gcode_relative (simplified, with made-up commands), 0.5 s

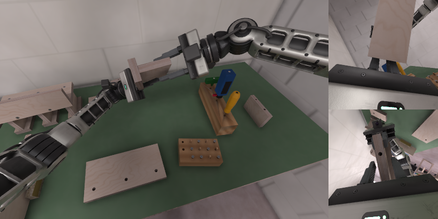R 461 12 305, 0 90 -43, -71 -30 -64, 42. L 490 37 260, -12 -84 53, -71 -30 -64, 17. Base. Head 0 50. Camera 117 1 537, 64 0 -77, 1 -100 0

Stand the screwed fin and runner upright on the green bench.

T1 G91 G1 X0.3 Y4.0 Z-2.7
T2 G91 G1 X0.0 Y0.0 Z0.0 A0.0 B0.0 C0.0 S0.0
